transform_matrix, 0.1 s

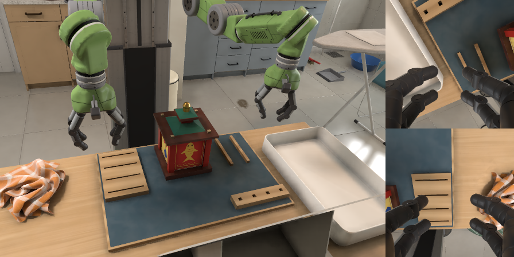R 541 -221 213, 0 0 -100, 0 -100 0, 54, tips 18 -35 147, 18 35 147, -18 35 147, -18 -35 147. L 537 269 217, -1 -1 -100, -48 -88 1, 30, tips 18 23 146, 18 -23 146, -18 -24 147, -18 23 147. Base. Camera 1150 -233 679, -75 31 -59, 33 94 8
right matrix: 1.000 -0.002 -0.002 0.541 -0.002 -1.000 -0.002 -0.221 -0.002 0.002 -1.000 0.213; gripper: 0.054; thumb: 0.018 -0.035 0.147; index: 0.018 0.035 0.147; middle: -0.018 0.035 0.147; ring: -0.018 -0.035 0.147
left matrix: 0.876 -0.483 -0.006 0.537 -0.483 -0.876 -0.013 0.269 0.001 0.015 -1.000 0.217; gripper: 0.030; thumb: 0.018 0.023 0.146; index: 0.018 -0.023 0.146; middle: -0.018 -0.024 0.147; ring: -0.018 0.023 0.147
base: 0.000 0.000 0.000

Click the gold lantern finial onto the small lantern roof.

right matrix: 1.000 -0.002 -0.003 0.541 -0.002 -1.000 -0.002 -0.220 -0.003 0.002 -1.000 0.213; thumb: 0.018 -0.036 0.147; ring: -0.018 -0.036 0.147
left matrix: 0.876 -0.483 -0.007 0.540 -0.483 -0.876 -0.001 0.280 -0.005 0.004 -1.000 0.211
